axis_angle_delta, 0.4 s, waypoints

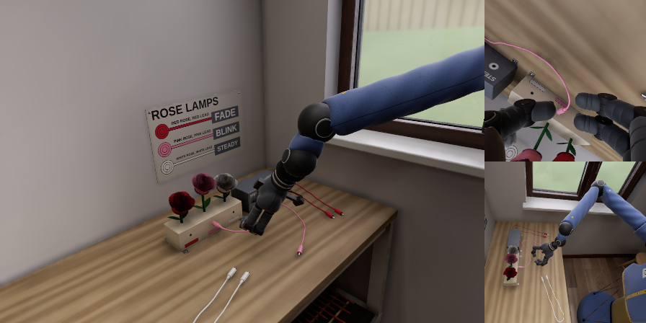R 839 -108 92, 56 23 -80, -71 62 -32, 23, tips 0 -24 159, 15 22 160, -15 22 160. Base. Camera 126 243 583, 84 -40 -37, -45 -89 -6

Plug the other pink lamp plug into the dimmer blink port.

position: -4.7 -5.7 -0.4; rotation: -0.68 -0.12 0.72 38.9; gripper: 2.4; thumb: 0.0 0.0 0.0; index: 0.0 -0.1 0.0; middle: 0.0 0.0 0.0
base: 0.0 0.0 0.0
